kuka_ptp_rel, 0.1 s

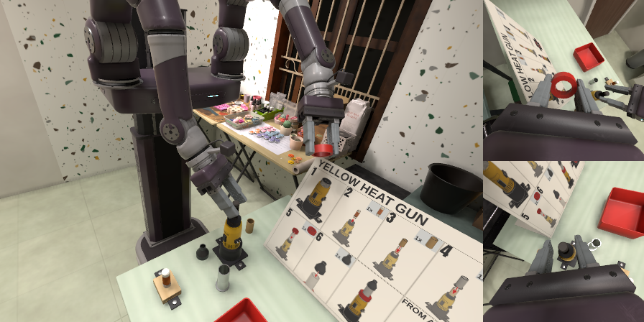R joints -9 22 63 85 151 34 7, 488 -61 976, 58 36 -73, 54 -84 1, 43. L joints 1 -2 72 65 81 25 74, 563 108 1123, 59 -40 -70, -56 -83 0, 45. Torso joints 850. Base. Camera 817 -342 1363, -65 55 -52, 60 80 10

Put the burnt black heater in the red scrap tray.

R: PTP_REL {A1 0.14, A2 0.09, A3 0.06, A4 -0.08, A5 -0.05, A6 0.12, A7 -0.08}
R: GRIP(3.4)
L: GRIP(35.0)
